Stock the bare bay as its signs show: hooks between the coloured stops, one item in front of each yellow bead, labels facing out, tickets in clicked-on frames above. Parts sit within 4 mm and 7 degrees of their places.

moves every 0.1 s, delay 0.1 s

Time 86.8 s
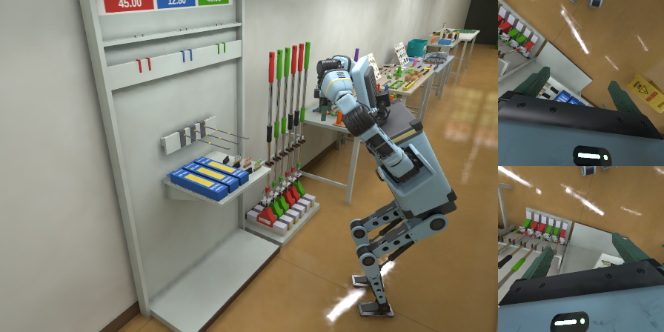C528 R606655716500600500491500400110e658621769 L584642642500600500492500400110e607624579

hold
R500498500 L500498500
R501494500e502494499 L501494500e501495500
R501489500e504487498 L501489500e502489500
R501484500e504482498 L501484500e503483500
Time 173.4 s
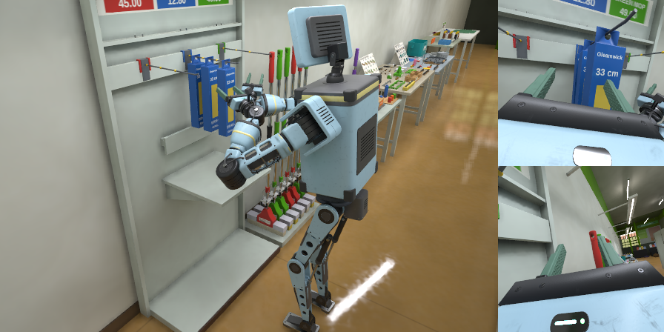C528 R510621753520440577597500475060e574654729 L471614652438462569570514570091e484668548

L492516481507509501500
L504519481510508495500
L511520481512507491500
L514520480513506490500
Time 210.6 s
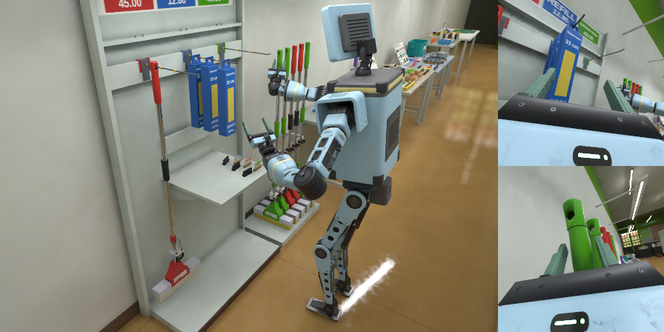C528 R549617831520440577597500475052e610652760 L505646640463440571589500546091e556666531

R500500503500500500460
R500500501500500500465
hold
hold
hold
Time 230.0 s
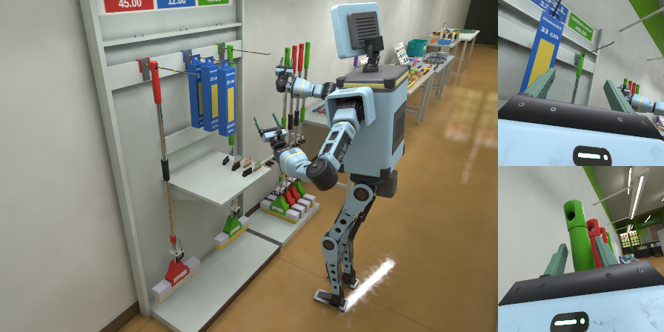C528 R562617850521440577597500474052e621651776 L519646656463440571589500546091e570666548

R500499503500499500460
R500500501500500500465
R500500500500500500500
hold
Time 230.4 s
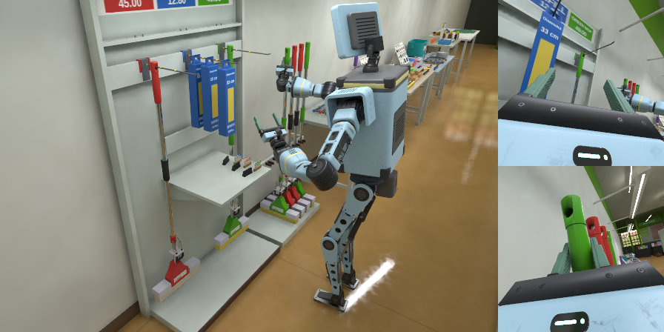C528 R563617852521440577597500474034e621650776 L519646656463440571589500546091e570666548

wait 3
R499499500
R500498500
R500495499
R501492499
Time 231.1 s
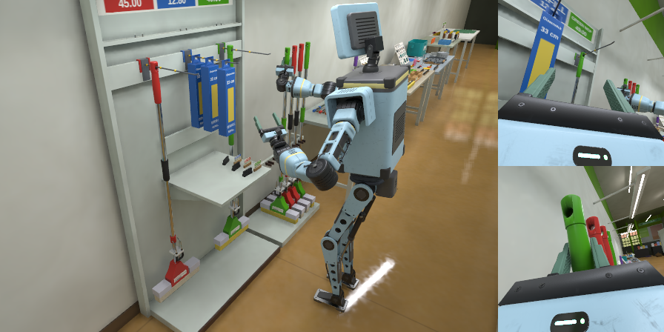C528 R563617852520440577597500475034e621650776 L519646656463440571589500546091e570666548

R504488497
R507486495
R511485493
R514484490
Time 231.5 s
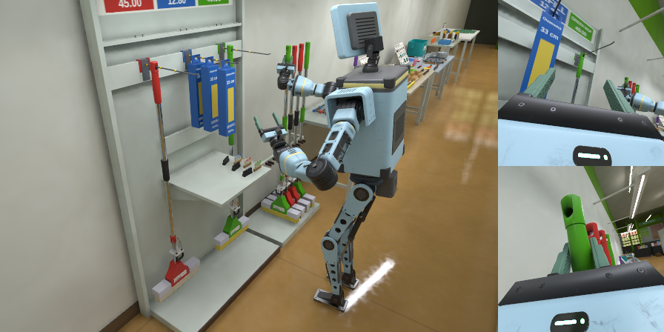C528 R564613850520441578597500475034e624651778 L519646656463440571589500546091e570666548

R519484487501499500500
R522484484501497500500
R526484481501495500500
R529483478502493500500e540510516
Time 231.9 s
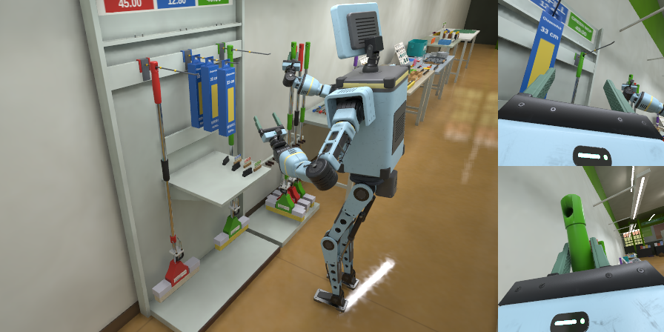C528 R573607844517441579598499478034e635656784 L519646656463440571589500546091e570666548

R530484475502491500500e542507515
R529485472501490501500e540505512
R524486468501488501500e535504509
R517487465501486502500e529503506
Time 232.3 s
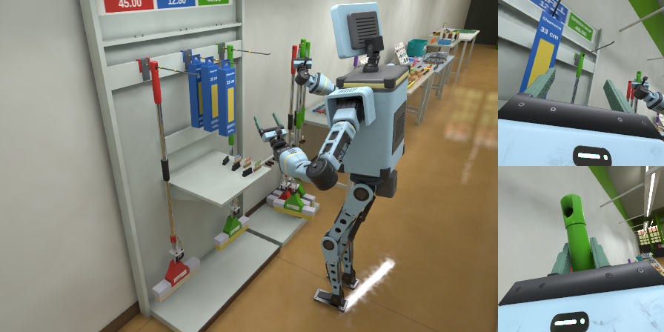C528 R585601833505440580600498493034e653660790 L519646656463440571589500546091e570666548

R509489462501485502500e520503504
R503491459501486502500e511503501
R496494455501486502500e501505498
R490493452501486502500e492505496
